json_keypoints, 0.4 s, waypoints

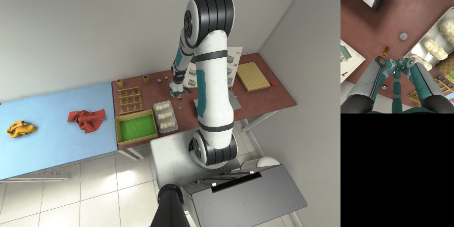R 507 -20 124, 1 -1 -100, 30 95 0, 12, tips 0 -12 145, 11 -5 146, 9 12 146, -9 12 147, -12 -5 146. Base. Camera 2 171 936, 41 -12 -90, -27 -96 0
{"arm": {"points": [506.3, -19.5, 244.4, 502.4, -35.4, 124.4, 512.0, -5.1, 124.3], "thumb": [0.0, -11.9, 144.9], "index": [11.0, -5.4, 146.0], "middle": [9.2, 11.7, 146.1], "ring": [-9.3, 11.5, 146.9], "little": [-12.1, -5.4, 145.6]}, "base": [0.0, 0.0, 0.000]}

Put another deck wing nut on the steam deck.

{"arm": {"points": [428.3, -100.4, 299.2, 430.2, -111.4, 179.3, 427.7, -91.6, 179.1], "thumb": [0.0, -11.5, 144.5], "index": [7.1, -2.3, 143.5], "middle": [5.3, 7.4, 143.4], "ring": [-4.9, 6.6, 143.5], "little": [-8.9, -3.1, 143.8]}, "base": [0.1, 0.0, 0.000]}
